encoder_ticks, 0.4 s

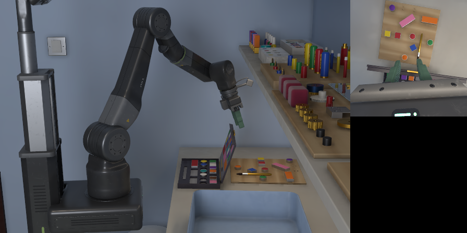R joints -41 36 82 -16 49 45, 563 289 208, 31 0 -95, 8 -100 3, 37. Torso joints 425. Base. Camera 182 -1568 731, 7 97 -25, 100 -7 -2
1587,2462,2980,1871,2603,2554,37,425,0,0,2048

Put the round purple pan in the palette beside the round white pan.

1613,2599,2847,1877,2570,2471,37,425,0,0,2048
